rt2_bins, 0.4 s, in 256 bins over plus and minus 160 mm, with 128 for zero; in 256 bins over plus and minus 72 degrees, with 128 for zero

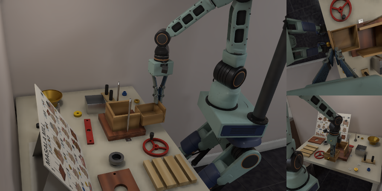R 327 -31 128, -4 13 -99, 97 23 -1, 7. Camera 648 1057 783, -19 -85 -50, -98 16 11

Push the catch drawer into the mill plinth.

0 128 128 112 129 128 128 254
